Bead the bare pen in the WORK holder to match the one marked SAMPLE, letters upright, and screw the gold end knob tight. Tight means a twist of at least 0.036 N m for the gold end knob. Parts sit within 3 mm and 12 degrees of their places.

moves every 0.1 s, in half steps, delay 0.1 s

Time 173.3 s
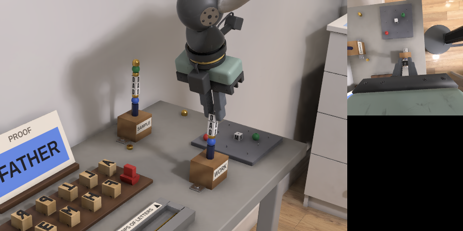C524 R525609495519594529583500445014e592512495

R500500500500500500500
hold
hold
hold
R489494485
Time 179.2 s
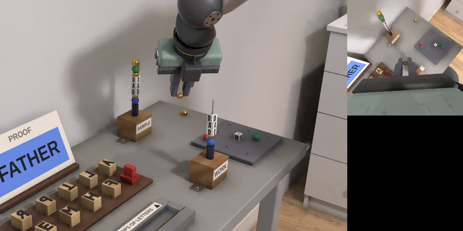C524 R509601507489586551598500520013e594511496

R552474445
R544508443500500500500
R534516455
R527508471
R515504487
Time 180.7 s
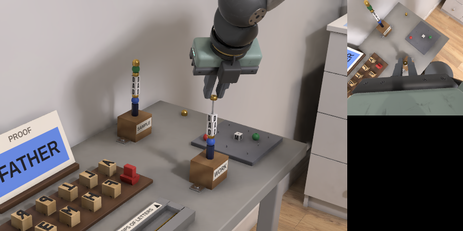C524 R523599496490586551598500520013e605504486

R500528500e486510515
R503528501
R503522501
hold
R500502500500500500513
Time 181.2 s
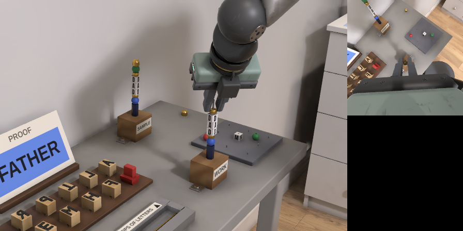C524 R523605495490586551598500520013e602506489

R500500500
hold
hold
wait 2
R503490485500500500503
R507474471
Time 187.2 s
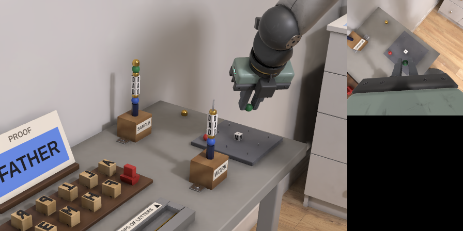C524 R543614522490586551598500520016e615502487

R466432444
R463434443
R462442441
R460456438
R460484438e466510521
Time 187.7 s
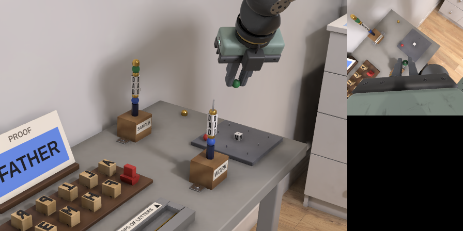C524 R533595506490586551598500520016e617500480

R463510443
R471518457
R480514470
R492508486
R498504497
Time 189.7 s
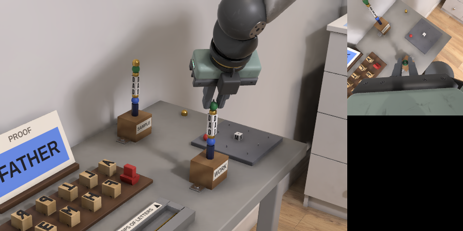C524 R523603495490586551598500520019e602505488

hold
hold
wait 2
R500504500502512499509
R500510500504526500500
R500514500506534499500
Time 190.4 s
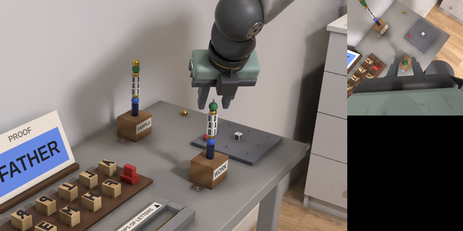C524 R523604495493585552599500514038e601506489

R503512501508536498500
R503512501508536498500
R502514499508536498500
R503514498508536498500
R502514496506536499500
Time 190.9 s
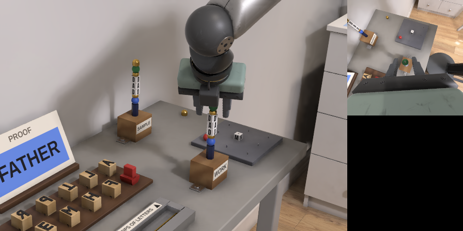C524 R523608495513581557598498479038e589512490

R501512497506538499500
R502512499508536498500
R502512499508532498500e466528505
R502510496506528499500e472524507
R499506498503516501500
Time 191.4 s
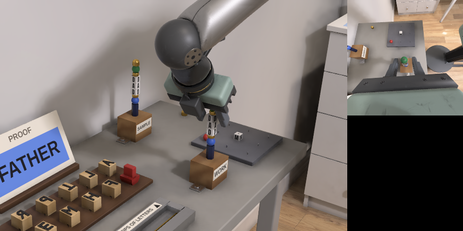C524 R524611495533577554586500448038e579519490

hold
R502500499500500500500
hold
R500500500500500500497
hold
hold
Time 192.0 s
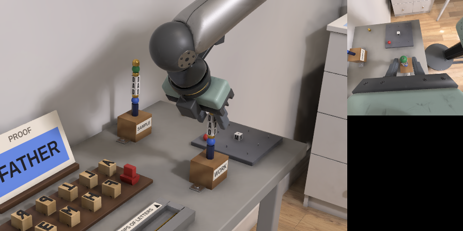C524 R524612494535577553583500445038e577521490

R500500500500500500497
hold
R500500500500500500497
hold
R500500500500500500497
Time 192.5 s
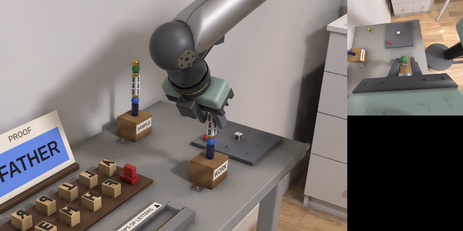C524 R524612494535577553583500445029e577521491

hold
R500500500500500500497
hold
R500500500500500500497
hold
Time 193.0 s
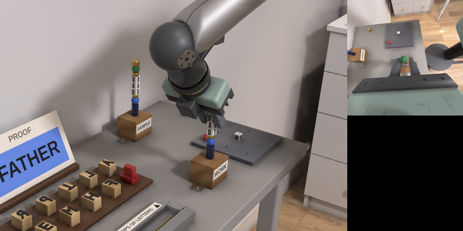C524 R524612494535577553583500445023e577521490

R500500500500500500497
hold
R500500500500500500497
hold
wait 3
R500500500500490500500
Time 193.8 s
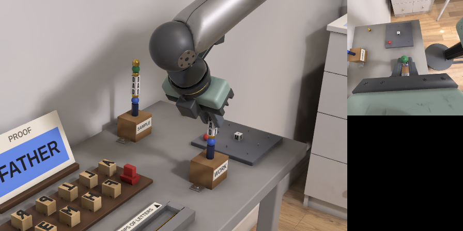C524 R524612494535577553583500445016e577521490

R500500500500482500500
R500500500500480500500
R498500501500478500500
R498500501500478500500
R500500500500480500500
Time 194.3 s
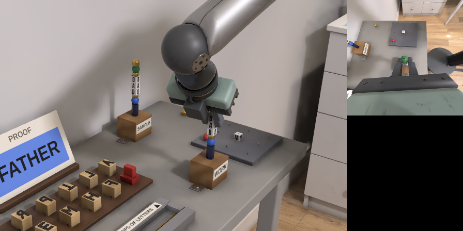C524 R524611494526577559592500460015e579519490

R500500500500488500497
hold
hold
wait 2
R500500500500508500500
R500500500500516500500
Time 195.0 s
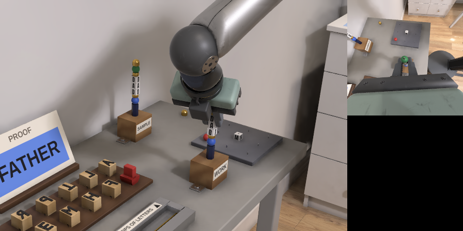C524 R524611494521577560594500466014e581517489

R500500500500520500500
R500500500500520500500
R502500499500520500500
R500500500500518500500
R500500500
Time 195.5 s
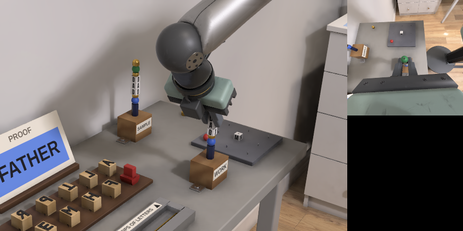C524 R524611494532577556587500450014e578520490

R500500500500502500524
hold
hold
hold
hold
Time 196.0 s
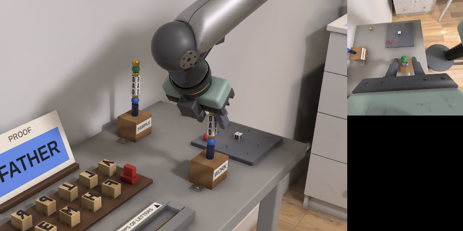C524 R524611494534577554585500447038e577520490

hold
R499482498
R497460495
R496436493
R494420497500500500497
R491434521494496501500
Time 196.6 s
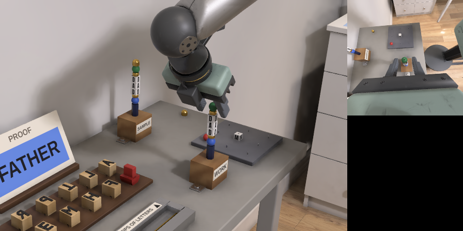C524 R523603493534577554585500447038e580518488

R487466551486490503497
R487508574481486506500e531492542
R490538584479484507497
R491550590479484507500
R490550588479484507500
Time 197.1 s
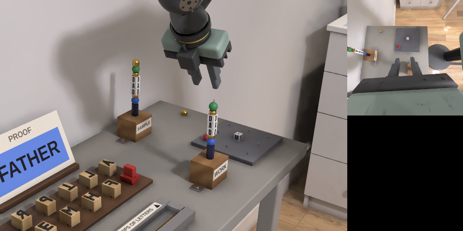C524 R520598508526585546590497456029e588514495

R490550588479484507500
R489550589479484507500
R489550587477482508500
R489550587477482508500
R490550588479484507500
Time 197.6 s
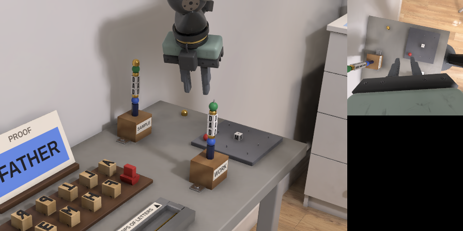C524 R517612532514594530596495471029e592519511

R490550588479484507500e511548576
R492548587479484507500e512556578
R492548587479484507500
R491546581479484507500
R491542574482486508500
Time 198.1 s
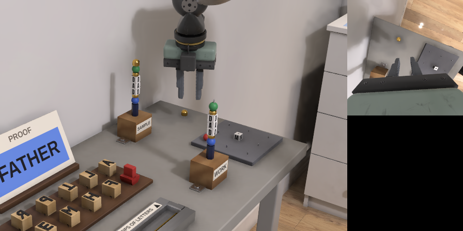C524 R515626557505599511599497487029e594533531

R495532556487490505500
R497520536493494504500
R498508517497496502500
hold
hold
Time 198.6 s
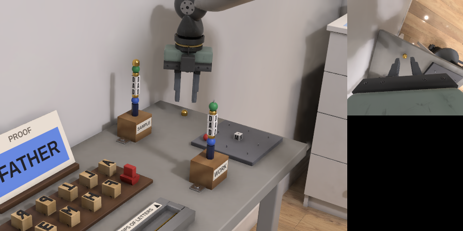C524 R513633570500600500600500496029e594545541

R500500500
R500502500
R499512498
R498524497
R501530497
R501528497
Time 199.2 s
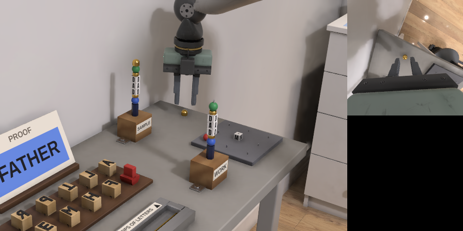C524 R513636570500600500600500496029e594546542

R500524500
R500522500
R500512500
hold
hold
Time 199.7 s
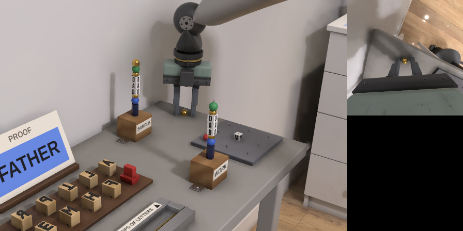C524 R513642569500600500600500496029e593549543

R500500500500500500497
hold
R500500500500500500497
hold
R500500500500500500497
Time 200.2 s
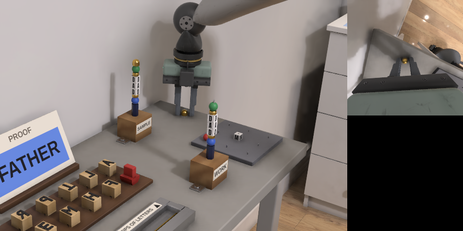C524 R513642569500600500600500496023e593549543

hold
R500500500500500500497
hold
R500500500500500500497
hold
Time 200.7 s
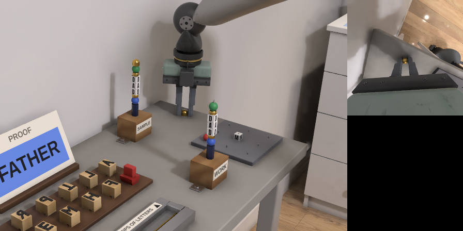C524 R513642569500600500600500496014e593549543

R500500500500500500497
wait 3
R500486500
R501468497500498500500
R504454482500494500500
R505450460500488500500
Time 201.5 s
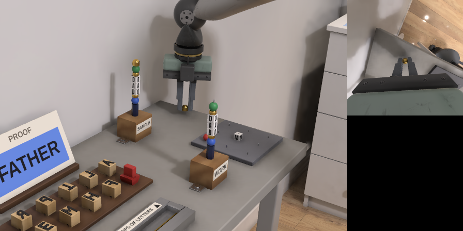C524 R514637569500600500600500498014e593547542

R507448436500484500500
R512448420500482500500
R514450411500480500500e527448471
R513452410500480500500
R511452411500482500500
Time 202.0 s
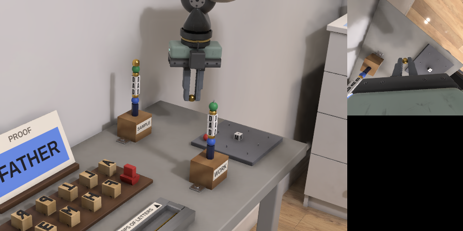C524 R516623549500600501599500514014e599533535

R511450411499482498500
R513450410497482499500
R512452408497480499500
R513452410500480500500
R511452411500482500500
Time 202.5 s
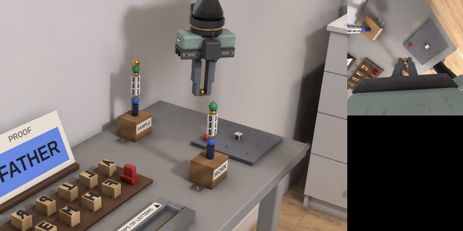C524 R520610524500600500595500532014e605521524

R513450410499482498500
R511454411499482498500
R511464413500482500500e510480469
R510474421499484498500
R508488440497488499500
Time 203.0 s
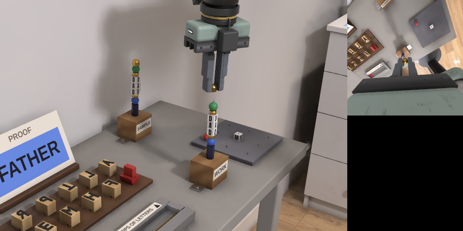C524 R523598499500600501588500547014e609512513

R506500458498492501500
R503502480500496500500
hold
R500500500
hold
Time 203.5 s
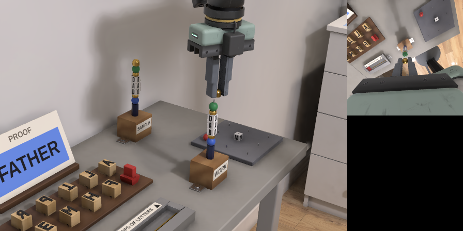C524 R524597492500600500585500552014e609511510

R500502500500500500495
R496504509
R494506513
R494508510
R498508504
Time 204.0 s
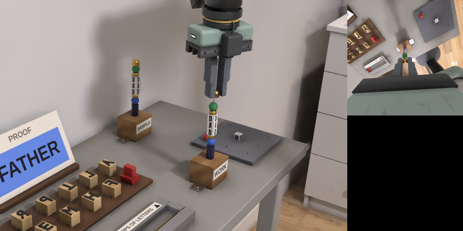C524 R524598494500600500585500552014e608511511

R498508501
R500508500
R500508500
R500508500
R500506500
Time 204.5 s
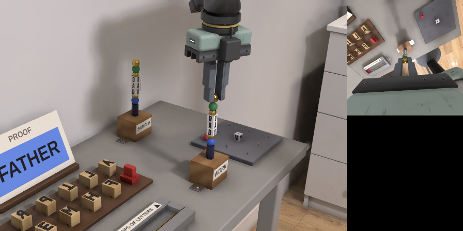C524 R523601494500600500585500552014e607512511

hold
hold
R500502500498548501500
R500502500498596501500
R500502500500614500500
R500502500500614500500
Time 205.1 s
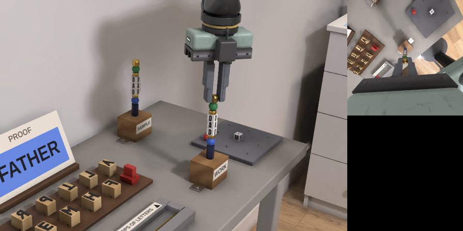C524 R523601494500600500598500519014e607510507

R500502500500614500500
R500502500500614500500
R500502500500614500500e495492475
R500502500500612500500
R500504500500614500500
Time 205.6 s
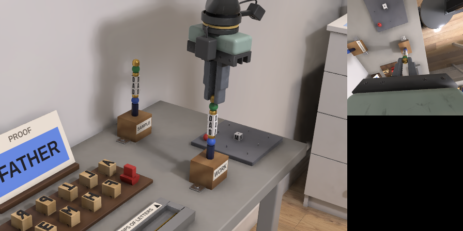C524 R523601494500600500562500422014e607506497

R500504500500614500500
R500504500499614498500
R500504500499614498500
R499504498500612500500
R499504498500612500500
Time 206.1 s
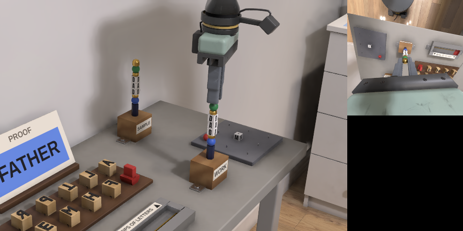C524 R523601494500600500459500409014e606505490

R500504500500614500500
R500504500500614500500
R499504498500614500500e498500492
R499504498500614500500
R500504500500614500500
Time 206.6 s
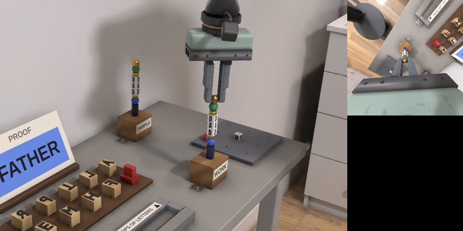C524 R523601494500600500400500493014e605504486

R500504500500614500500
R500504500500612500500
R500504500500604500500
R499504498500566500500
hold
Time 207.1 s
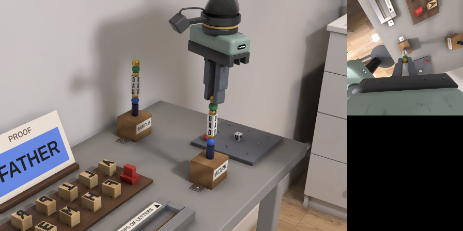C524 R523601494500600500446500584014e604504482

hold
R500504500500500500500
hold
hold
R500504500500498500510
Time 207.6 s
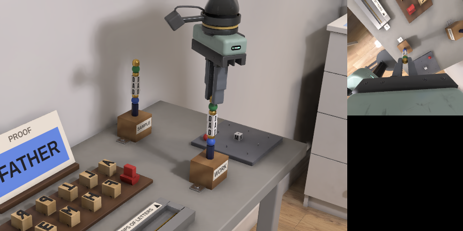C524 R523601494500600500455500589014e604504482

R500504500500498500509
hold
hold
R500500500500492500500
R500500500500452500500
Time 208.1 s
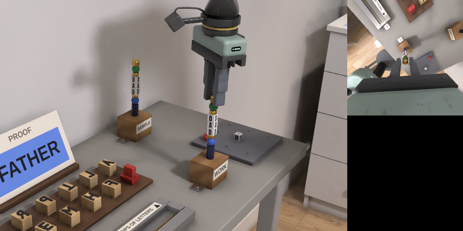C524 R523601494500600500454500589023e604504482

R500500500500408500500
R500500500500390500500
R500500500498388501500
R500500500498386501500e505502520
R500500500500386500500
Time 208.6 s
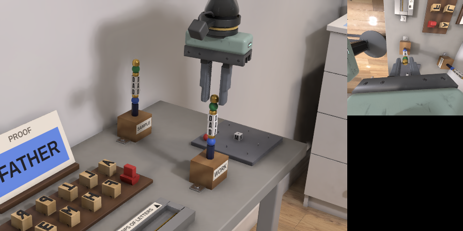C524 R523601494500600500405500530023e605504484

R500498500500386500500
R500498500500386500500
R501500502500388500500
R500500500500388500500
R502500499500386500500
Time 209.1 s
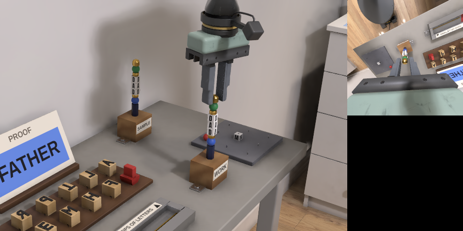C524 R523601494500600500429500430023e605505488

R501500502500386500500e504504523
R501500502500386500500
R498500501498388501500
R499500498498388501500
R500500500500386500500
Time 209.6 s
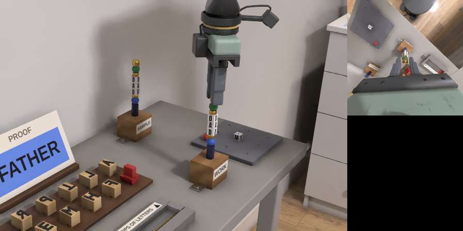C524 R523601494500600500529500404023e606506494

R501500502501386502500e503508533
R501500502501386502500
R501500502500388500500
R499500498500388500500
R498500501500386500500
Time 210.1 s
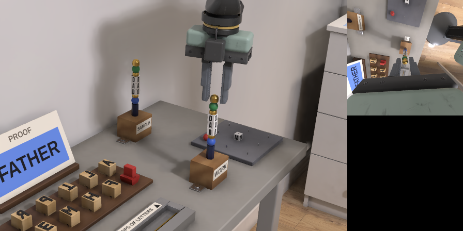C524 R524601494500600500598500481023e607508503

R500500500500386500500e501524550
R497500499500388500500
R500500500500388500500
R500500500498386501500
R500502500498386501500
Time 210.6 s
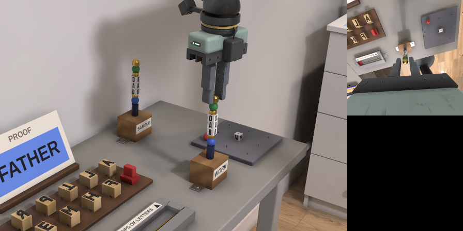C524 R523601494500600500563500578023e607514515

R500502500501388502500
R499500498501396502500
R500500500500434500500
R500500500500478500494
hold
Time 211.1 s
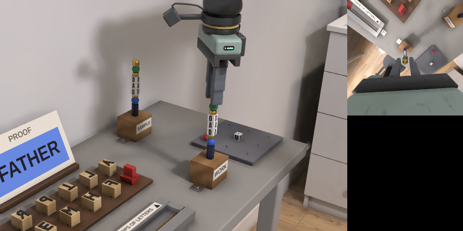C524 R523601494500600500475500597023e605523528

R500500500500502500494
hold
R501502502500500500495
hold
R500502500500508500500
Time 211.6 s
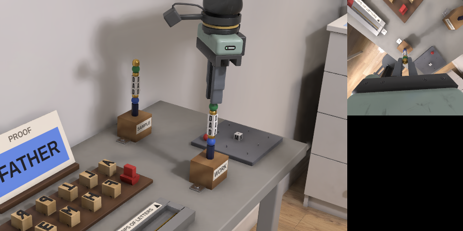C524 R523601494499600500474500596014e606523528

R500502500499548498500e500486484
R500502500499592498500
R500502500500610500500
R500502500502614499500
R500502500502614499500
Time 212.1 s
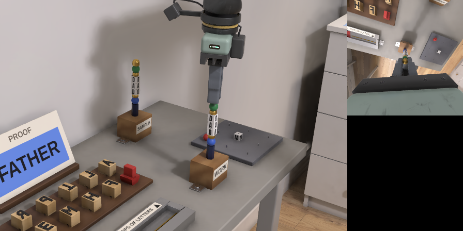C524 R523601494500600500530500595014e607518521

R500502500500614500500
R500502500500612500500
R500502500500612500500e499482457
R500502500500612500500
R500502500500614500500
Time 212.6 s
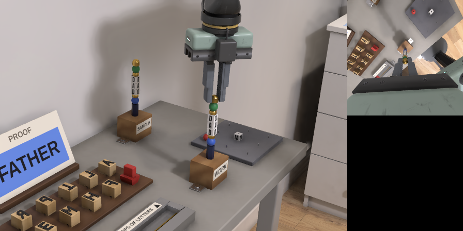C524 R523601494500600500598500518014e607510506

R499502498500614500500
R500502500500612500500
R500502500500612500500
R500502500500614500500
R499502498500614500500
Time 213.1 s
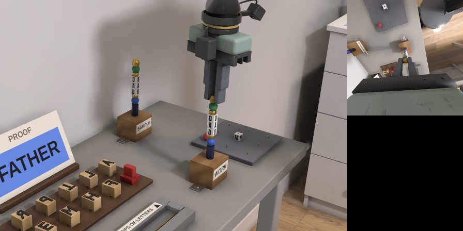C524 R523601494500600500561500421014e607506496

R499502498500612500500
R499502498499612498500e497498486
R500502500499614498500
R500502500500614500500
R499502498500612500500
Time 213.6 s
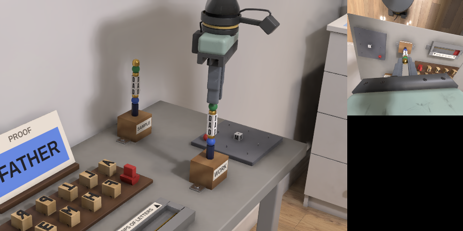C524 R523601494500600500459500409014e606505490

R499502498500612500500
R500502500500614500500
R500502500500614500500
R500502500500614500500
R497502499500612500500
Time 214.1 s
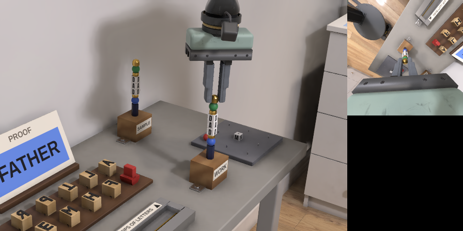C524 R523601494500600500400500494014e605504485

R497502499500612500500e497498495
R500502500500614500500
R501502502500606500500
R500502500500564500500
R500502500500522500500
